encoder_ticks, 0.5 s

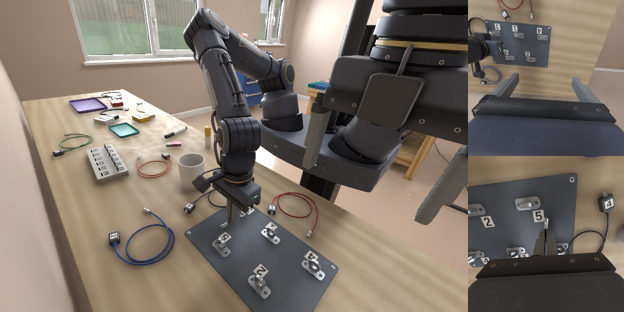R joints -6 68 31 84 -60 59 -113, 485 29 34, 0 -1 -100, -2 -100 1, 2. L joints -4 26 0 78 -21 78 9, 514 248 292, 0 0 -100, 0 100 0, 110. Torso joints 541. Base. Camera 751 282 426, -61 -61 -51, -72 69 5
1979,2827,2403,3004,1369,2722,759,2,2002,2347,2050,2933,1814,2938,2149,110,541,0,0,2048

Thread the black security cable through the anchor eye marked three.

1952,2864,2417,2937,1374,2746,694,0,2002,2347,2050,2934,1814,2937,2149,110,541,0,0,2048
